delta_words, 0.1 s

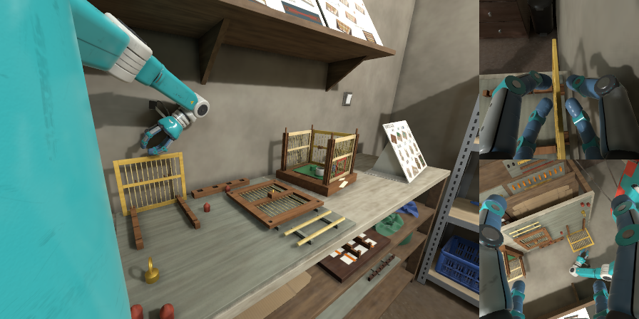R 355 -78 -92, -48 77 42, -71 -62 33, 126, tips 0 -73 123, 72 0 123, 0 72 123, -72 0 123. L -297 133 599, -69 62 -37, -72 -57 41, 26, tips 0 20 123, 20 0 123, 0 -20 124, -20 0 123. Base. Head 55 16. Camera 357, 0 28 96, 100 0 0

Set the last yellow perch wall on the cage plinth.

Rt500500500m500500500 L down 16 tipaway 0 close 1t500500500i500500500m500500500r499500500 B500500500
